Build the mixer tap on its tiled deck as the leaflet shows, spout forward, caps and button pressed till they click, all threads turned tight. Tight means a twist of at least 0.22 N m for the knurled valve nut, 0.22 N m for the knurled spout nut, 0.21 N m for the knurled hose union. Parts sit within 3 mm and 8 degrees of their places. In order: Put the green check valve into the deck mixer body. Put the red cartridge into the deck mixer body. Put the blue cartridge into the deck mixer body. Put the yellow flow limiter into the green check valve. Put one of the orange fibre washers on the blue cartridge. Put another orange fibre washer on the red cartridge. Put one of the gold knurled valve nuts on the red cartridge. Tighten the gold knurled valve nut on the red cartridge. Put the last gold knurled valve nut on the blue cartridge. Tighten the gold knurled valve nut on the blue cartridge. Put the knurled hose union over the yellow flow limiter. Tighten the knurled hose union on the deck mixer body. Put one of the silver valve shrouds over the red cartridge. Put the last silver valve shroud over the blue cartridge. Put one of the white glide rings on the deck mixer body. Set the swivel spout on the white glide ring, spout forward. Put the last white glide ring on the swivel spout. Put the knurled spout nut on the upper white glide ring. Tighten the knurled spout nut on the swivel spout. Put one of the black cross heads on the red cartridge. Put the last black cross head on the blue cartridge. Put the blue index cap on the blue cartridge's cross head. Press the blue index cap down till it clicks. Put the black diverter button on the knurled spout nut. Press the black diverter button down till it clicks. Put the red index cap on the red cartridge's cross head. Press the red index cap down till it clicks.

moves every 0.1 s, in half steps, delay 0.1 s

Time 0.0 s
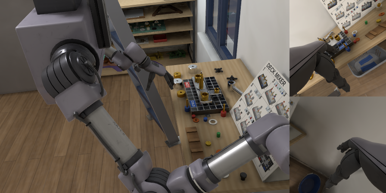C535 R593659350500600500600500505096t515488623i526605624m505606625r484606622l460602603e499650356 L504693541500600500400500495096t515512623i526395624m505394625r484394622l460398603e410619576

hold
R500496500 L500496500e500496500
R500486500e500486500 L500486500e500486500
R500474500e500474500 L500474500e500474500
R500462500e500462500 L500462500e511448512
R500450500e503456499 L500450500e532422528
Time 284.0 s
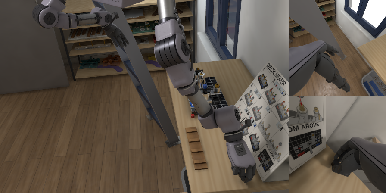C535 R575717421500600499530499405018t515529624i522562626m505562625r489540565l473538559e517605452 L458669625543584467491468406096t515512623i526395624m505394625r484394622l460398603e384598558

R496466524500490500500t502521493i499488496m500490496r500500497
R494458552500480500500r500500497l500500498
R490460580500470500500l500500498
R488462595500460500500r500500497l500500498
R488464601500456500500l500501498
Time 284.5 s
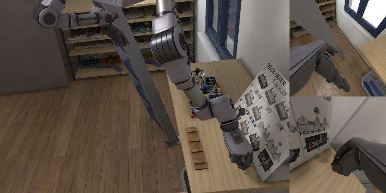C535 R574709431501600498543498410016t515531624i522562625m505561625r489540560l473538555e514596446 L458669625543584467491467406096t515512623i526395624m505394625r484394622l460398603e384598558

R488466601500452500500
R488468603502450501500r500501498l500501498
R488468601502446501500
R488468603502444499500
R486470604502442499500r500501499l500501499
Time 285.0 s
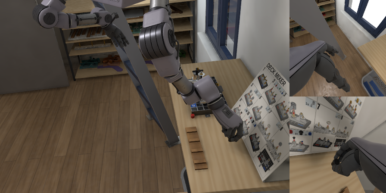C535 R570700458501600498577499437016t515531624i522562625m505561625r488541557l473539552e506591444 L458669625543584467491468406096t515512623i526395624m505394625r484394622l460398603e384598558

R488472601500440500500
R489470605500438500500
R489470607502438499500
R488472603502438501500
R488472601502438501500
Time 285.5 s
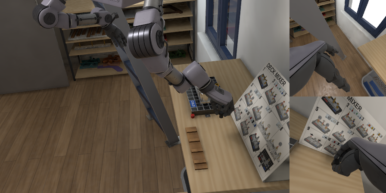C535 R566691485502600499599498486016t515531624i522562625m505561625r488542556l472540551e497591445 L458669626543584467491468406096t515512623i526395624m505394625r484394622l460398603e384598558

R489472605502438499500
R489474605502440499500
R489474605501442502500
R490474603501444502500
R489474605500444500500
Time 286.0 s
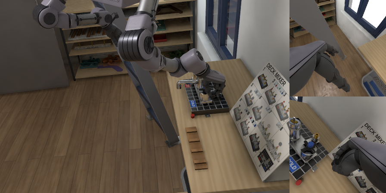C535 R562684515501600500590499544016t515531624i522562625m505561625r488542556l472540551e487601456 L458669625543584467491468406096t515512623i526395624m505394625r484394622l460398603e384598557

R488476603500448500500
R487476606500450500500
R488478603501452502500
R489482599501456502500
R490488595501462502500
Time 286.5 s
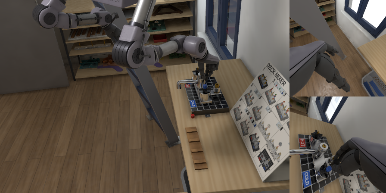C535 R559678540502600500565499576016t515531624i522562625m505561625r488542556l472540551e481614473 L458669625543584467491468406096t515512623i526395624m505394625r484394622l460398603e384598557

R490498574501474502500
R493504554501482502500
R498504528500490500500
R500502508500496500500
hold
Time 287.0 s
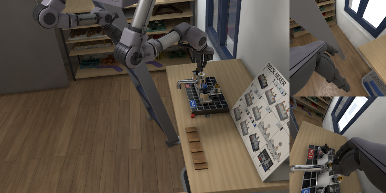C535 R557677557501600501546499589016t515531624i522562625m505561625r488542556l472540551e478623493 L458669626543584467491468406096t515512623i526395624m505394625r484394622l460398603e384598557

hold
hold
hold
R501502502
R501504504
R501510502
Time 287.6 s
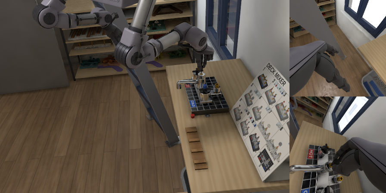C535 R557677557501600501546499589016t515531624i522562625m505561625r488542556l472540551e479623493 L458669625543584467491468406096t515512623i526395624m505394625r484394622l460398603e384598558

R500516500
hold
hold
hold
R500506500t501511497i500494498m500495498
R500510500t500499500i500499500m500499500
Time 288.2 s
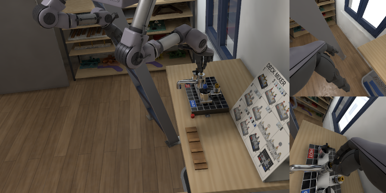C535 R557679557501600501546499589016t515531624i522562625m505561625r488542556l472540551e479623493 L458669625543584467491468406096t515512623i526395624m505394625r484394622l460398603e384598558

R500508500i500501500m500501500
hold
R498502499t500500499i500501500m500501500
Rt500499500i500501500m500501500
R500502500t500495500i501505500m500505500
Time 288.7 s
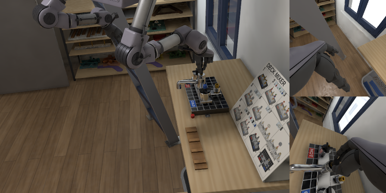C535 R557681557501600501546499589020t514528624i522564626m505563625r488542556l472540551e479623493 L458669625543584467491468406096t515512623i526395624m505394625r484394622l460398603e384598558

R500500500t500493500i501509499m500510499r500499505l500499504
R501486502i501507499
R504474507t501498500i500503500m500505500r500499505l500499505
R513480523m500500501r500499505l500499504
R521492536r500499505l500499504
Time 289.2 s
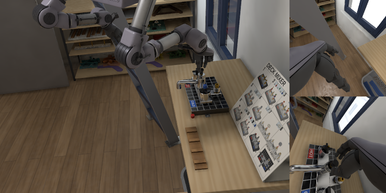C535 R557678558501600501546499589035t515522624i523572625m505572625r488541561l473539555e479624494 L458669625543584467491468406096t515512623i526395624m505394625r484394622l460398603e384598558

R516504527
R507510509
R499518498
R498526499t499500501
R498534499t498500501
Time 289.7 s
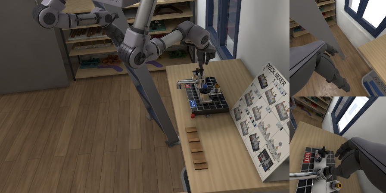C535 R560678563501600501546499589034t517522624i523571625m505571626r489540566l473538559e481626500 L458669625543584467491467406096t515512623i526395624m505394625r484394622l460398603e384598558

R496540499
R494542500t496501501
R498500501500500500500t495500501i500501500m500501500
hold
hold
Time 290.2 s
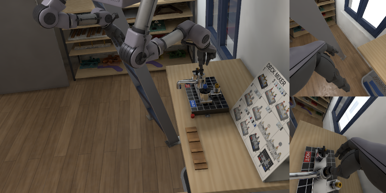C535 R560678563498600498546502589034t516522624i523571625m505571626r489540566l473538559e482627502 L458669625543584467491468406096t515512623i526395624m505394625r484394622l460398603e384599558

Rt501500500
hold
R498502499t501499500i500501500m500501500
R495496497
R492490494503496497500t501498500
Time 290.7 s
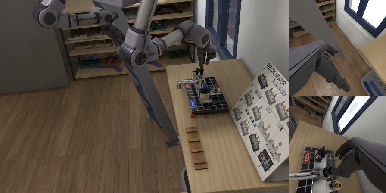C535 R561678563500600500546500589036t514522624i523573626m505573626r489540566l473538559e481627501 L458669625543584467491468406096t515512623i526395624m505394625r484394622l460398603e384598558

R489478484503490497500
R486474467502478499500
R476484438500460500500
R465498414500442500500
R458514404501428502500
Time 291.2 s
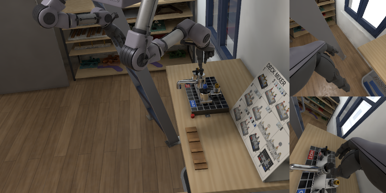C535 R556674554501600501526499596038t515520624i523573626m505573626r489540566l473538559e490620475 L458669626543584467491467406096t515512623i526395624m505394625r484394622l460398603e383598558

R458526406501420502500t500501500
R464538411501418502500
R466548416501416502500
R470558425498416501500
R472568431498416501500
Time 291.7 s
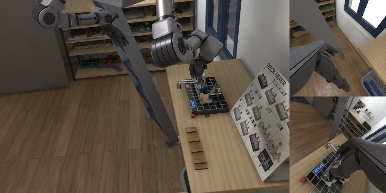C535 R547683530500600501455499590038t515521624i523573626m505573626r489540566l473538559e519601449 L458669625543584467491467406096t515512623i526395624m505394625r484394622l460398603e384598558

R475580443501416502500
R479588450501418502500
R484594465499426502500
R490588478498440501500
R493576491498454501500
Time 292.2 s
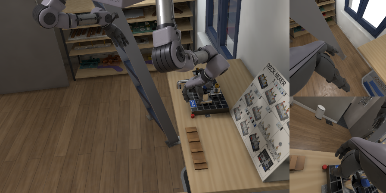C535 R542704517499600501408499539038t515521624i523573626m505573626r489540566l473538559e512619467 L458669625543584467491468406096t515512623i526395624m505394625r484394622l460398603e384598557

R495556497498468501500
R498532501
hold
R500502500498498501500
R501500502
